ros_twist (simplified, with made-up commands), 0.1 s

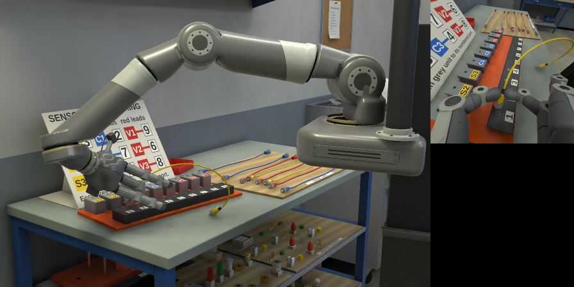R 606 145 84, -19 -80 -57, -98 20 5, 4, tips 0 -15 158, 30 105 172, 0 13 160, -30 108 171. Base. Camera -159 1385 506, 38 -90 -20, -92 -39 1

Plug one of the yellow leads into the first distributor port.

twist: {linear: {x: 0.043, y: -0.006, z: 0.003}, angular: {x: -0.29, y: 0.34, z: 1.33}}
gripper: {position: 0.000}
thumb: {thumb_x: 0.000, thumb_y: 0.000, thumb_z: 0.000}
index: {index_x: 0.000, index_y: 0.000, index_z: 0.000}
middle: {middle_x: 0.000, middle_y: -0.010, middle_z: -0.010}
ring: {ring_x: 0.000, ring_y: 0.000, ring_z: 0.000}
cmd_vel: {linear: {x: 0.000, y: 0.000}, angular: {z: 0.00}}
